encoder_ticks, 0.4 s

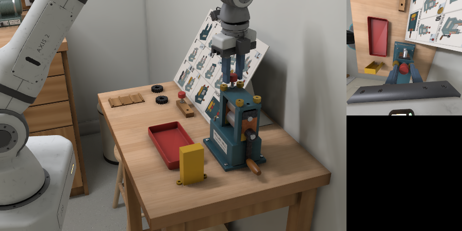R joints -24 31 84 0 65 -96, 603 239 1074, 0 0 -100, 87 49 0, 32. Torso joints 528. Base. Camera 396 -794 1551, 4 87 -49, 100 -6 -3
1778,2406,2999,2050,2785,960,32,528,0,0,2048

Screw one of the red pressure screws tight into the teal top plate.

1776,2406,2999,2045,2786,309,0,528,0,0,2048
